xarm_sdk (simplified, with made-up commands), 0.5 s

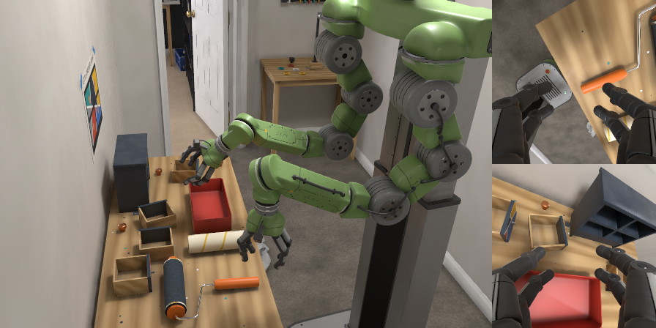R 508 -324 180, 61 -38 -69, -5 -89 45, 68, tips 18 -46 147, 18 38 147, -18 38 147, -18 -38 147. L 408 121 151, -1 -3 -100, 81 -58 1, 68, tips 18 46 147, 18 -38 147, -18 -38 147, -18 38 147. Base. Camera 763 1011 938, -28 -83 -48, -95 31 1
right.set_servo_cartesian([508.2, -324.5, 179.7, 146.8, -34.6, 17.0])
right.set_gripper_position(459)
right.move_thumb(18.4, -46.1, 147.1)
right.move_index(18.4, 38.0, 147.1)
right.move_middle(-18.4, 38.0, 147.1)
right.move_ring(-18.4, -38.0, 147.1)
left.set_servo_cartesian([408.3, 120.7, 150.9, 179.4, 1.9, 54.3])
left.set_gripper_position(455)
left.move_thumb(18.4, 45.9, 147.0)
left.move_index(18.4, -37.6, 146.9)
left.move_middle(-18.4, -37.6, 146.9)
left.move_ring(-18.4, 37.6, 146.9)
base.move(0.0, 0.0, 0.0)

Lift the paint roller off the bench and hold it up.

right.set_servo_cartesian([611.5, -299.0, 241.2, 106.6, -52.5, 62.6])
right.set_gripper_position(258)
right.move_thumb(18.4, -31.2, 146.1)
right.move_index(18.4, 18.8, 144.1)
right.move_middle(-18.4, 18.8, 144.1)
right.move_ring(-18.4, -18.8, 144.1)
left.set_servo_cartesian([439.5, 99.7, 129.4, 181.9, 0.8, 100.8])
left.set_gripper_position(225)
left.move_thumb(18.4, 27.0, 145.0)
left.move_index(18.4, -14.5, 142.9)
left.move_middle(-18.4, -14.5, 142.9)
left.move_ring(-18.4, 14.5, 142.9)
base.move(-0.2, 0.0, 0.0)
